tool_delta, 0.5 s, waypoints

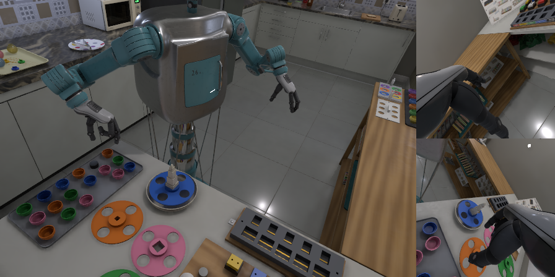R -301 553 675, -2 99 -10, 99 0 -12, 43, tips 15 7 124, 15 87 126, 6 44 74. L 385 579 1030, 0 100 0, -69 0 73, 96, tips 15 12 123, 21 -106 124, 4 -106 125. Base. Camera 1632, 5 61 79, 100 -8 0

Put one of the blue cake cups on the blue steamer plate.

R492439562498496486488t500510500i500490500m500500500 B500500500
